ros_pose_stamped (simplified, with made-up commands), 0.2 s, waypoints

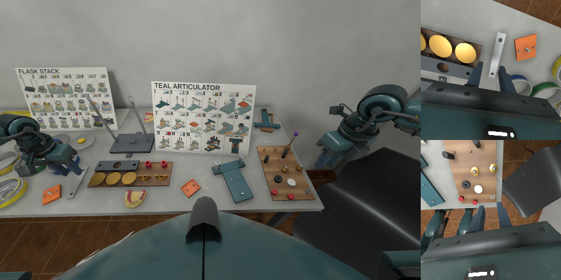R 363 -353 152, 0 0 -100, 18 -98 0, 27. L 410 474 68, 0 0 -100, -5 100 0, 35. Base. Head -2 47. Camera 109 -2 534, 69 -2 -73, -3 -100 0
right_pose: {position: {x: 0.3627, y: -0.3525, z: 0.1524}, orientation: {x: -0.996, y: -0.088, z: 0.000, w: 0.001}}
right_gripper: {position: 0.0267}
left_pose: {position: {x: 0.4100, y: 0.4744, z: 0.0680}, orientation: {x: 0.025, y: -1.000, z: 0.001, w: 0.001}}
left_gripper: {position: 0.0348}
base: {forward: 0.0000, left: 0.0000, turn_left: 0.000}
head: {pan: -0.030, tilt: 0.815}

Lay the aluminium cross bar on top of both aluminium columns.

right_pose: {position: {x: 0.3630, y: -0.3522, z: 0.1518}, orientation: {x: -0.996, y: -0.089, z: 0.001, w: 0.004}}
left_pose: {position: {x: 0.4072, y: 0.4865, z: 0.0315}, orientation: {x: 0.042, y: -0.999, z: 0.002, w: 0.002}}
base: {forward: 0.0005, left: 0.0004, turn_left: -0.001}
